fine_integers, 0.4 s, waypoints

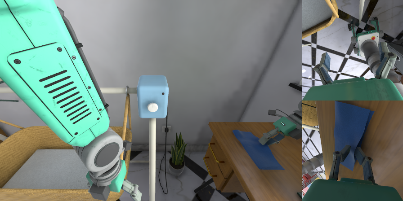R 587 -429 785, -8 47 -88, 13 -87 -48, 14. L 269 140 833, 0 0 -100, 0 -100 0, 116. Base. Head 10 32. Camera 131 12 1245, 84 15 -53, 17 -99 0
58749,-42950,78478,-26331,-2039,564,1427,26924,14045,83335,-31403,1,27,11600,0,0,0,1704,5539

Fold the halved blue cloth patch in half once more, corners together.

58827,-43348,78855,-26345,-2033,560,3499,26924,14053,83331,-31414,1,15,11600,-3,-4,-1,1704,5539
